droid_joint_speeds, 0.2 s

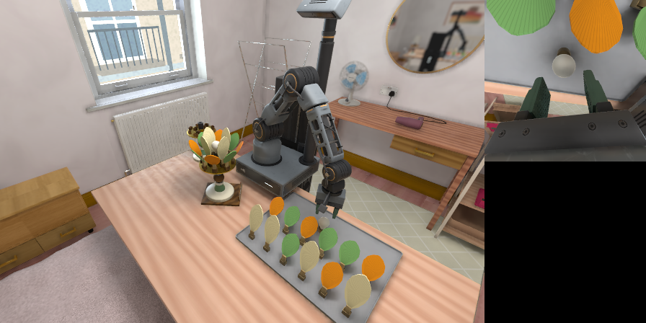R joints -75 30 114 -1 37 52, 172 400 916, 0 -1 -100, 39 -92 1, 51. Torso joints 533. Base. Camera 859 657 1573, -58 -61 -54, -72 70 -1

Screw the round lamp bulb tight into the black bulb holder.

[0.01, 0.06, 0.00, 0.03, -0.09, -0.01, 0.46, 0.000, 0.000, 0.000, 0.00]
